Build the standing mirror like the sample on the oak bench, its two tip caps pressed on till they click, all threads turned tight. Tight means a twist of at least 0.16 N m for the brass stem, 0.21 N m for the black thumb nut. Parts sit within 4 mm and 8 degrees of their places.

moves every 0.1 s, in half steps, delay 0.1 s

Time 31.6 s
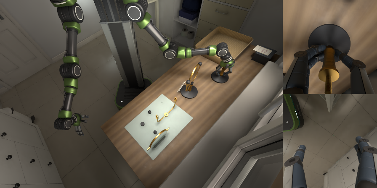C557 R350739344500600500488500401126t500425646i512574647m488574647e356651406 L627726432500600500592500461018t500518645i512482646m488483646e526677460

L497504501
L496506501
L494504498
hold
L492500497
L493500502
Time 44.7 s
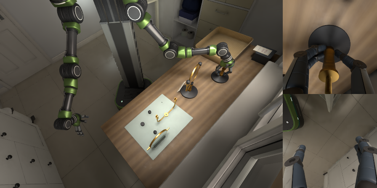C557 R350739344500600500488500401126t500425646i512574647m488574647e356652406 L627726433500600500590500457019t500519644i512483645m488482646e527677460

L497498501502590501500
L496498501500616500500m500507498
L496498501498626499500t500490496i500506498m500508497
L496498501497628501500t500488495m500509497
L495498502497628501500t500487495i500507497
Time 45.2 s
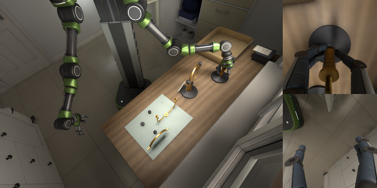C557 R350739344500600500488500401126t500425646i512574647m488574647e356652406 L627726433500600501534501406019t500519644i512484646m488483646e535671463

L495498502499628502500
L495498502497624501500t500490497i500506498m500507498
L495496502497594501500t500497499i500502500m500502499
Lt500501500i500499500m500499500
L497498503499482502500t500502500i500498500m500498500
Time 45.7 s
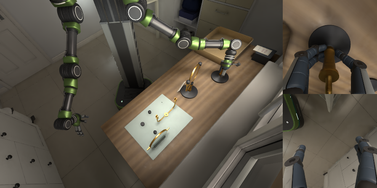C557 R350739344500600500488500401126t500425646i512574647m488574647e356652406 L627726432501600500458500409021t500520644i512483646m488482646e549656461

L497498503502424501500t500502500i500497500m500497500
L497498503502384501500
L497498501500370500500t500501500
L499498502498368499500
L499498502499368497500
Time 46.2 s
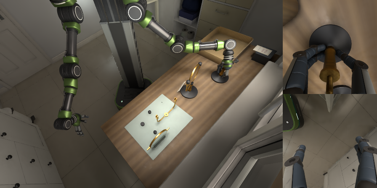C557 R350739344500600500488500401126t500425646i512574647m488574647e356652406 L626726433499600501531501405026t500523645i512480646m488479646e536670463

L499498502499368497500
L499496502499374497500t500501501i500499501m500499501
L500496500499406497500t500497500i500502500m500502500
L500496500499442497500t500492498i500506499m500506499
Lt500488496i500509497m500510497
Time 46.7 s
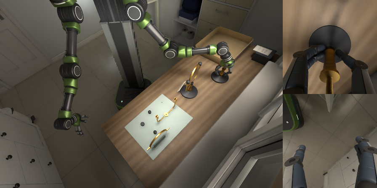C557 R350739344500600500489500401126t500425646i512574647m488574647e356651406 L627726433500600500590500456022t500521645i512482646m488480646e527677460

L497500501500490500500t500502501i500497501m500499501
Li500495501
L497498501t500504502i500495501m500497501
Lt500502501
Lt500501500i500499500m500499500
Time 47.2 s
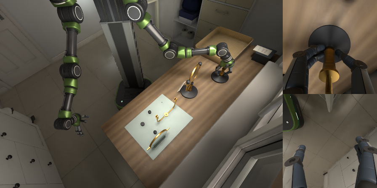C557 R350739344500600500488500401126t500425646i512574647m488574647e356652406 L627726433500600500592500460026t500522646i512479647m488479647e527677460

Lt500499500i500501500
L497498501i500501500m500501500
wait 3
L497498501500508500500t500496500i500504500m500504500
L497498501500520500500t500495498i500503499m500504499
L497498503499554502500t500490497i500507498m500507498
L497498503499588502500t500490496m500507497
L497498503500614500500t500489496i500507498m500507498
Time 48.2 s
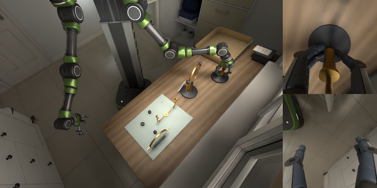C557 R350739344500600500489500401126t500425646i512574647m488574647e356652406 L627726433500600500583501444020t500520645i512482646m488483646e529676461

L497498501498626499500t500488496m500507498
L497496503498628499500t500488496
L497496503497630501500
L497498503497628501500t500490496i500505498m500506498
L497496503497622501500t500493498i500504499m500504499
